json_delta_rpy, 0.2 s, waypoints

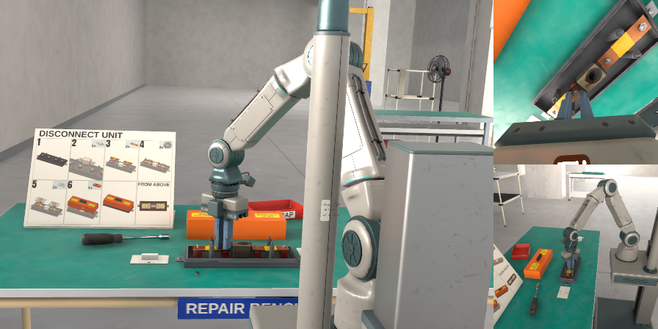R 432 256 898, 0 0 -100, -68 -73 0, 13. Base. Camera -860 357 1339, 98 -12 -18, -11 -99 4

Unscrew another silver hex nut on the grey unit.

{"arm": {"position": {"x": 6.4, "y": 3.3, "z": 0.0}, "rotation": {"roll": -0.2, "pitch": 0.3, "yaw": -50.4}}, "base": {"forward": -0.1, "left": 0.0, "turn_left": 0.0}}
